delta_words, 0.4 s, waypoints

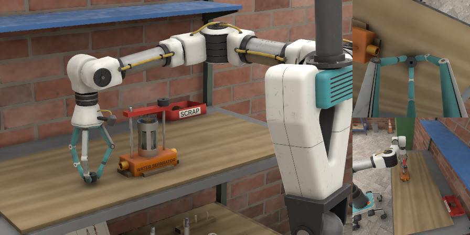R -235 603 1476, 0 100 0, -89 0 -45, 28, tips 0 -20 198, 17 10 199, -18 11 199. Base. Camera 637, 0 29 96, 100 1 0

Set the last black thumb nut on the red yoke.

R right 7 up 73 away 5 ccw 35 close 14t500508498i488493496m513490495 B500500500
